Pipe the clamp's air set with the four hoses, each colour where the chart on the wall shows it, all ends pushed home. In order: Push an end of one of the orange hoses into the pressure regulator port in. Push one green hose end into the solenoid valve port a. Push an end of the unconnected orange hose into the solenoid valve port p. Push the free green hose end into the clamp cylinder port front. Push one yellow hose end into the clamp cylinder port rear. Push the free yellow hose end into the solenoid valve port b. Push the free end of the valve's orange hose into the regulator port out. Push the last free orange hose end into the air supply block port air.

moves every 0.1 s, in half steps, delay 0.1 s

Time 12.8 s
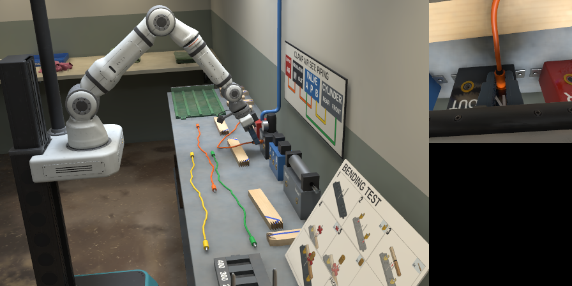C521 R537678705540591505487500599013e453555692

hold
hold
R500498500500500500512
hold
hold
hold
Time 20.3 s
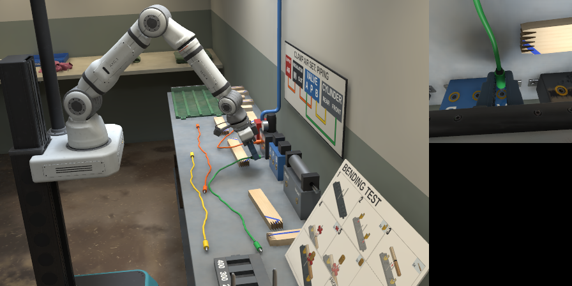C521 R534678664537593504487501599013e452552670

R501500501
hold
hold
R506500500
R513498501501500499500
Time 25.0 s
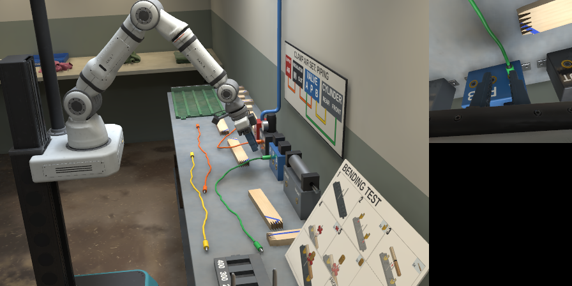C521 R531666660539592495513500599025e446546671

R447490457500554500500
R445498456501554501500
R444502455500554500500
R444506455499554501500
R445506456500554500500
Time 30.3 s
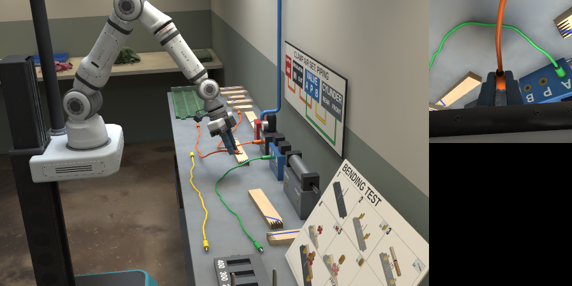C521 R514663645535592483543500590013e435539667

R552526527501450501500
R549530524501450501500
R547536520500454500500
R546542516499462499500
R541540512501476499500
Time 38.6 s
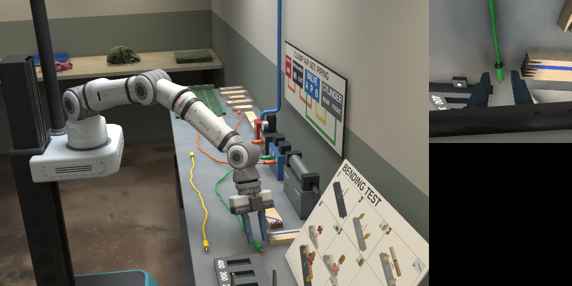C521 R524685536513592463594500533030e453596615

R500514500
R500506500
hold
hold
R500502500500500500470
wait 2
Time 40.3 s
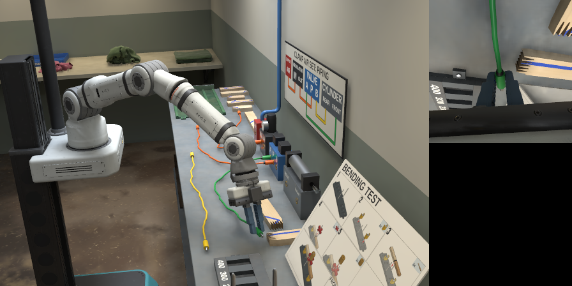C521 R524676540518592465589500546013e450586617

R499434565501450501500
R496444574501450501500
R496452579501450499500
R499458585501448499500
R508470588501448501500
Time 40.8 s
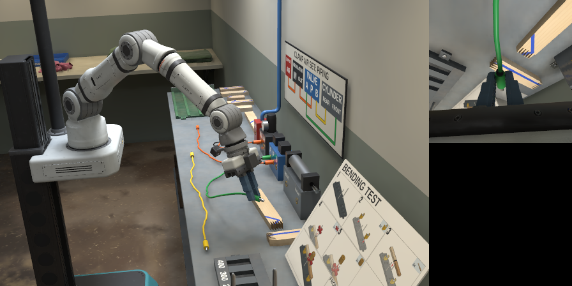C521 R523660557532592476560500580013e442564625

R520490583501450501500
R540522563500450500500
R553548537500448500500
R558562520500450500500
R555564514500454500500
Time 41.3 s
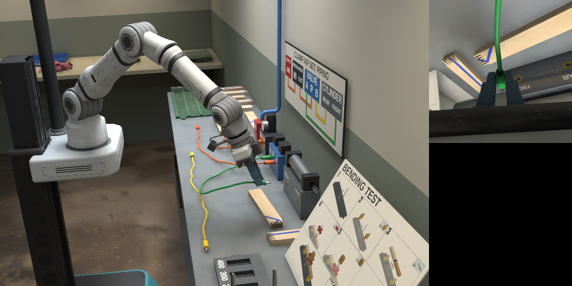C521 R533663576539592496511500599013e447567628

R548560513500464500500
R541554512501476499500
R531544508
R523530505
R511514503499500499500
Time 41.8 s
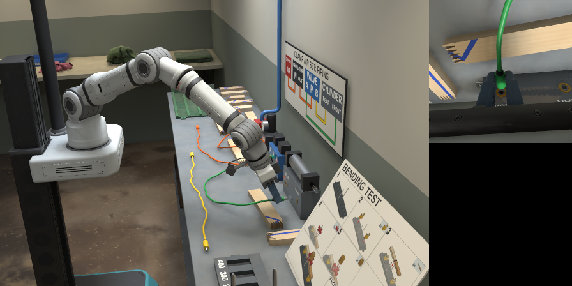C521 R544676579539592506488499599013e454581625

hold
hold
hold
R506498500
R513498498
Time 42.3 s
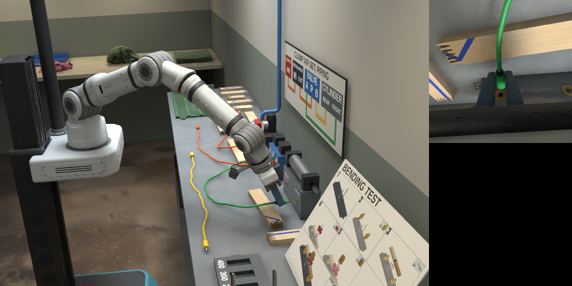C521 R545678579540592505487500599013e455583625

R516498498
R513500498
R511498500
R511498500
R513500501
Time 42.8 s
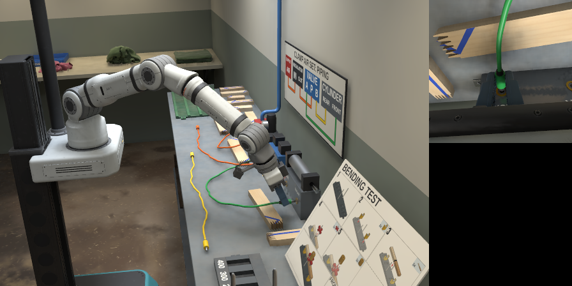C521 R549678579540592505487500599013e456586625

R513500501
R514498503
R520498502500500497500
R527498504500500494500
R531496505500500492500
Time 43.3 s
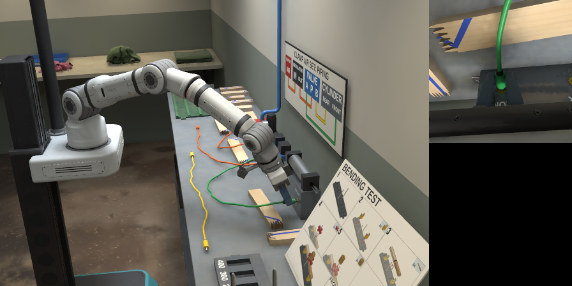C521 R551678579539592505487500599013e458590625

R538496506501500490500
R541496506501500490500
R537494505
R534492505498500490500
R524492504498500493500
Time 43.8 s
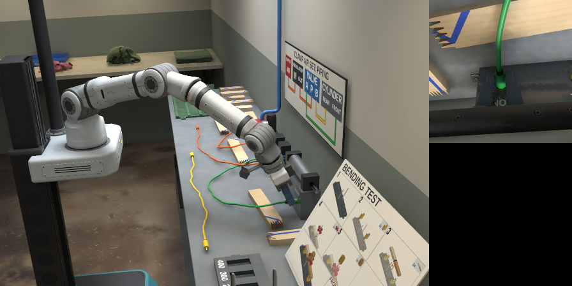C521 R553678579540592506487499599013e459593625

R511496503498500496500
R501496501497500497500
R493498499497500500500
hold
R493498499
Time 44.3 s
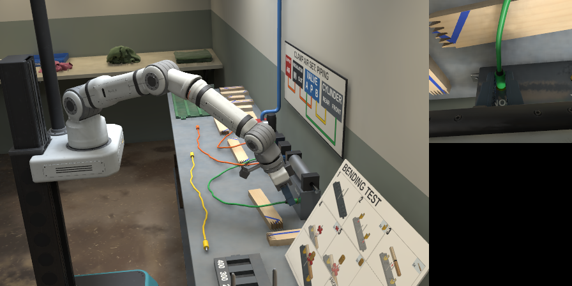C521 R553678579540592505487500599013e458590625

hold
hold
R497498500500500500500
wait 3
R500498500
hold
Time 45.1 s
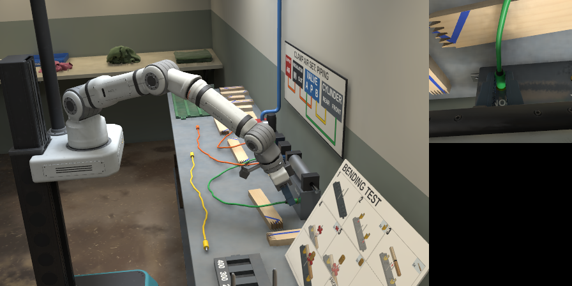C521 R553678579540591505487500599013e458590625

hold
hold
R500498500500500500517
hold
hold
hold
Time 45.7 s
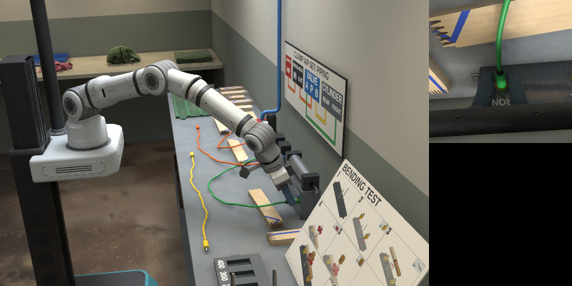C521 R553678579540591505487500599026e458590625

hold
hold
R494496500
R483478498
R472458492501506501500
R460446487501520501500
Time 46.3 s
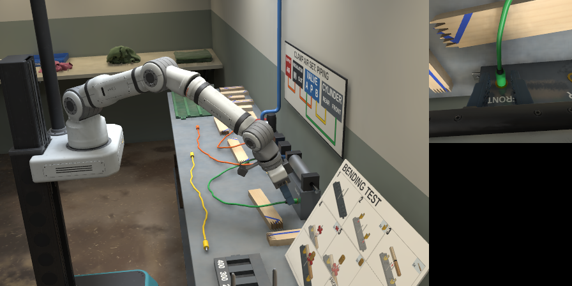C521 R551675579540592505488500599030e457587625

R451448478499532501500
R440458467499544501500
R431472459500550500500
R427486455500554500500
R427496452500554500500
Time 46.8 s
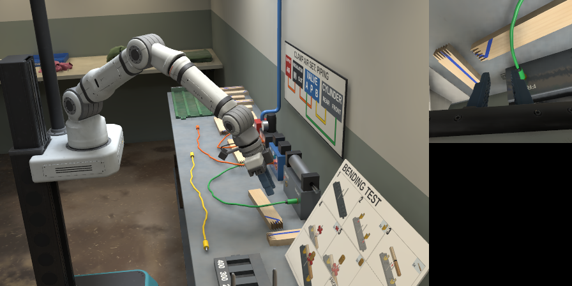C521 R535664571539592490525500597030e448570627

R428502451500554500500
R427506449501554501500
R425506451501554501500
R425508451500554500500
R425508451499554501500
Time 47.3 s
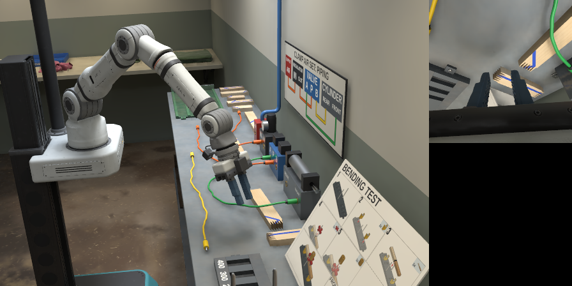C521 R515665558529592473569499573030e441562626

R425510454499554501500
R425516454500556500500
R430522455500554500500
R440530462500548500500
R451534470500540500500
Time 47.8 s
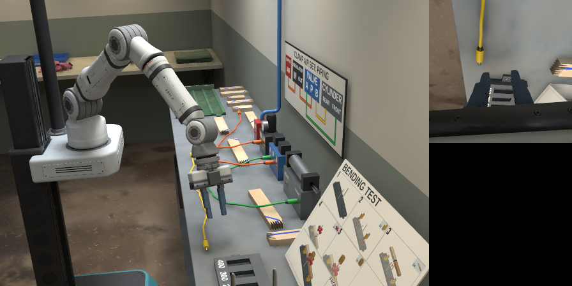C521 R495670545512592463595500531030e436561622

R463534478500528500500
R473532485500518500500
R486520492
hold
R500498500500500500500
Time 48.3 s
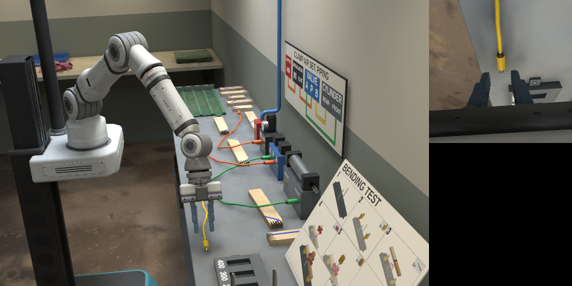C521 R488677541505592461599500512030e436566617

hold
R501502501
R501510499500502500500
R501520499
R503530497500502500500
R503532497500504500500
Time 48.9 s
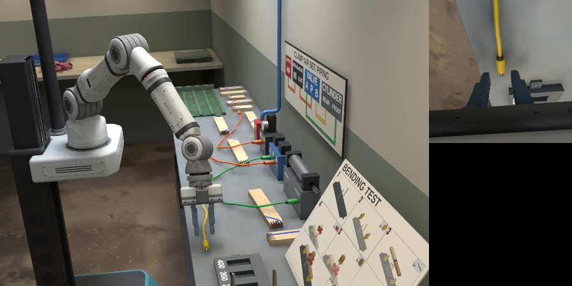C521 R488680541504592461599500511030e437567617

R501530499
R500526500
R500520500
R500516500
hold
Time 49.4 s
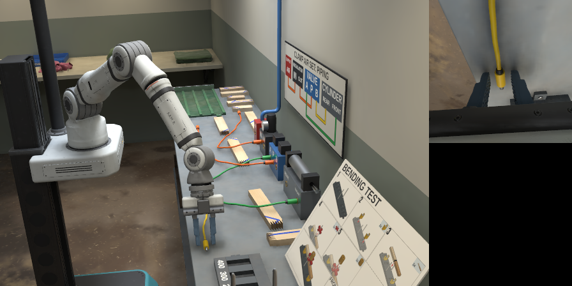C521 R489688540504592461600500509030e439573614

hold
R500502500500500500470
hold
hold
hold
hold
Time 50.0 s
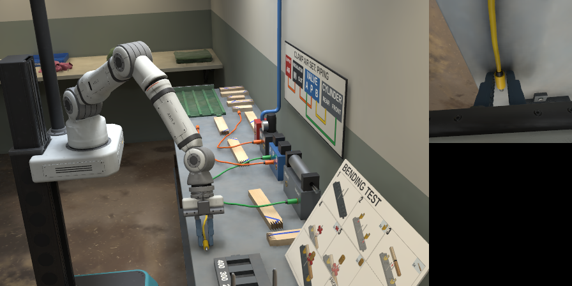C521 R489688540504592461600500509014e439573614

hold
R500498500
R502478504500498500500
R504456510500492500500
R510436521500480500500
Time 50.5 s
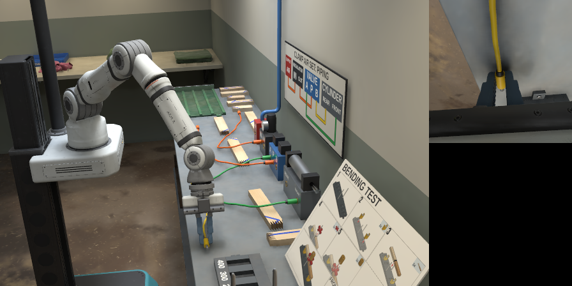C521 R489685541504592461599500511013e439571615

R518426534500468500500
R528428555501458501500
R536436573501452501500
R540454588500450500500
R546468597500448500500
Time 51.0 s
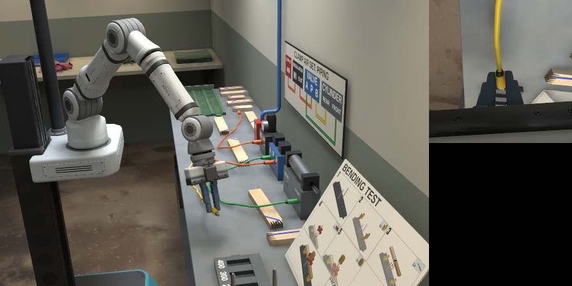C521 R496667555517592465589500545013e434557625

R547478601501448501500
R546482602501448501500
R546482602500448500500
R546482602501448499500
R549486602503446500500
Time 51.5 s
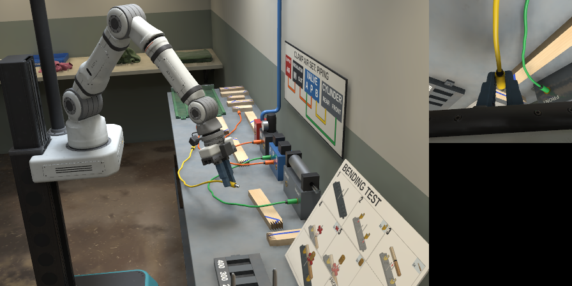C521 R509661582531592477558501581013e434548637

R553492598501446501500
R563502588500448500500
R572518575500448500500
R577542549500448500500
R576558525501452499500
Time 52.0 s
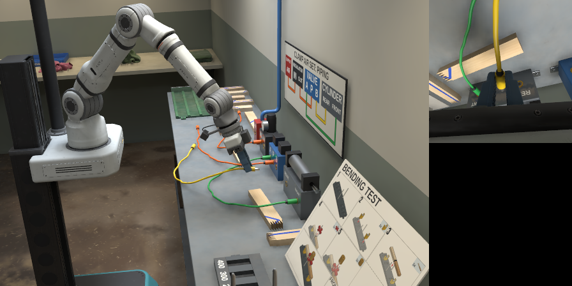C521 R525663606538592494513501599013e439549644

R565562513501464499500
R554556510500476500500
R538542509500488500500
R526530505500496500500
R510514501
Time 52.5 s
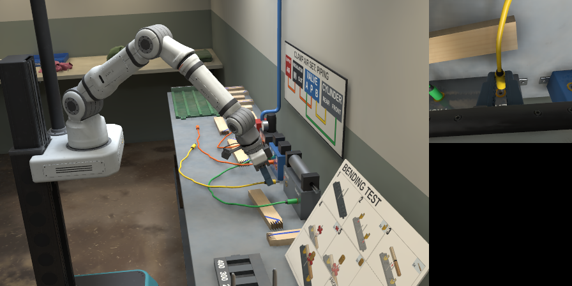C521 R540677609538592505488500599013e453565641

R503504500
hold
hold
R504500498
R511500497
R514500497500500497500
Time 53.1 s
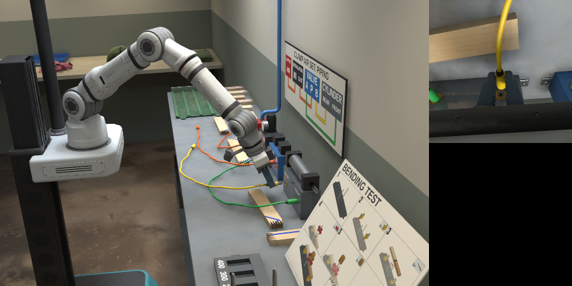C521 R542678609538592505488500599013e454567640

R514500497
R511500497
R511500500
R511500503
R513498504
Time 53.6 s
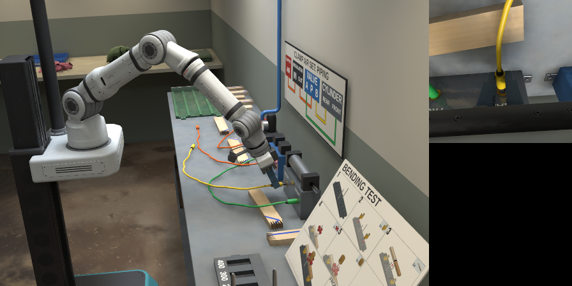C521 R545678608539592505488500599013e456569640

R516498501
R521498501500498497500
R526498502500498494500
R531498502500500492500
R538498503501502490500
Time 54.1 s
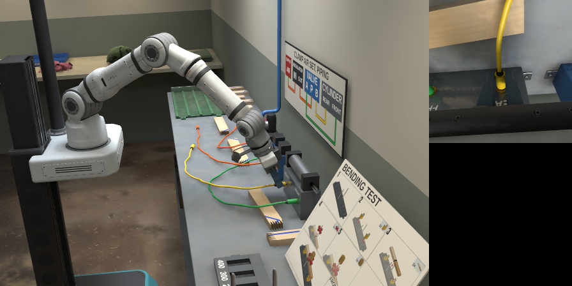C521 R548678609539592505487500599013e458572640

R537496505501502490500
R538494503
R535492503
R523494502498500493500
R511496500498500496500
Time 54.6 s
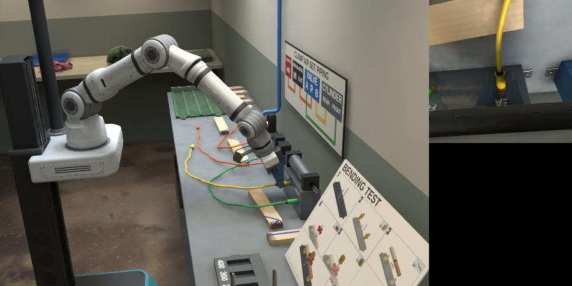C521 R549678609539592506488499599013e458573640

R501498499497498497500
R493498499497498500500
R491498497
hold
hold
